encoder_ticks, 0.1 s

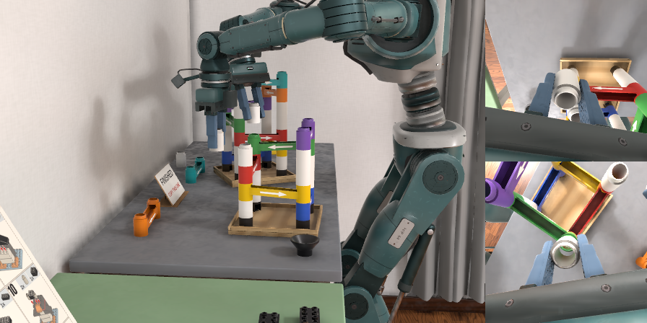R joints 92 -22 -99 53 -64 74 116, 382 236 252, -24 24 -94, 71 70 0, 31. L joints 95 68 -106 98 -89 79 15, 450 380 212, 0 0 -100, -26 -96 0, 31. Torso joints 417. Base. Camera 217 1796 486, 12 -97 -22, -99 -12 -1
3097,1801,922,2649,1315,2891,3365,31,3134,2819,840,3162,1030,2943,2213,31,417,0,0,2048

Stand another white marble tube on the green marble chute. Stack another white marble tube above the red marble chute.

3089,1801,916,2651,1311,2884,3364,0,3135,2819,840,3162,1030,2943,2213,1,416,0,0,2048
